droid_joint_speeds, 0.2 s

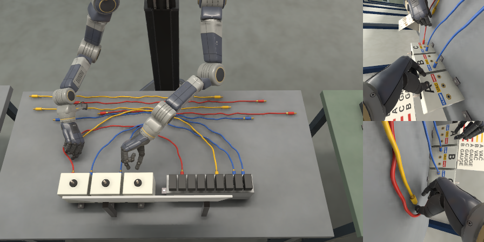R joints 67 27 -57 84 44 -44 -84, 589 -372 17, 57 -44 -70, 64 77 4, 20, tips 18 20 125, 15 68 125, 6 43 74, -10 40 66, -21 39 59. L joints -3 53 -41 58 44 -43 -73, 679 -94 114, 73 -3 -68, 0 100 -4, 7, tips 15 -31 124, 15 -63 126, 6 -44 74, -9 -40 66, -21 -39 59. Torso joints 608. Base. Camera 1076 81 1202, -47 1 -88, 1 100 0

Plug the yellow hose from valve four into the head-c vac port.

[0.23, -0.03, -0.08, 0.07, 0.13, -0.07, -0.16, 0.74, -0.006, 0.008, 0.000, 0.000, 0.000, 0.000, 0.000, 0.000, 0.000, 0.000, 0.000, 0.000, 0.000, 0.000, 0.000, 0.00, 0.00, 0.00, 0.01, 0.00, -0.01, 0.01, 0.93, 0.000, 0.000, 0.000, 0.000, 0.000, 0.000, 0.000, 0.000, 0.000, 0.000, 0.000, 0.000, 0.000, 0.000, 0.000, -0.003, 0.000, 0.000, 0.00]
